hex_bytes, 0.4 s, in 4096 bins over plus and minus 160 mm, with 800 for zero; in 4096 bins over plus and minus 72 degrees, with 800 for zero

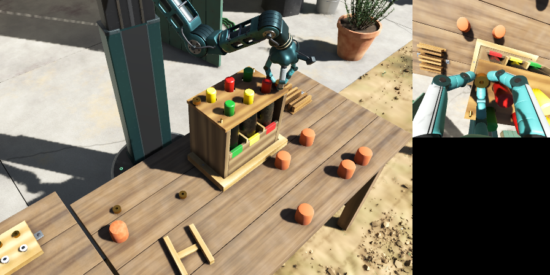R 251 744 988, 0 100 -1, -90 0 -44, 26, tips 0 -22 151, 19 11 152, -17 10 151. Base. Camera 1037, 0 72 70, 100 0 0

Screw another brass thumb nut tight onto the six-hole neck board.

8067F97FF7FC808731F2B8008667D676679B7B089D7A77B1800800800
